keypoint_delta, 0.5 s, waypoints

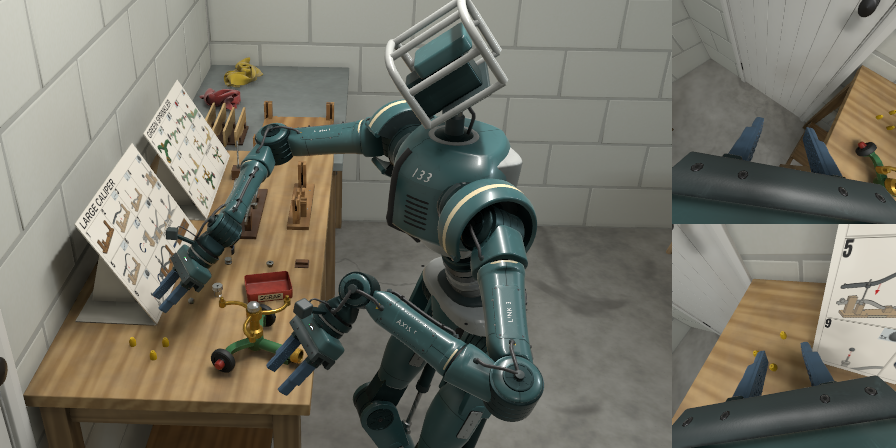R -376 1015 1396, -66 68 -32, -42 2 91, 47. L -91 924 1047, -66 70 -26, -37 -1 93, 56. Base. Camera 1111, 0 51 86, 100 -1 0

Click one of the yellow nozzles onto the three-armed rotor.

R435555470500492491491489487 L500498499500500500500500500 B500500500
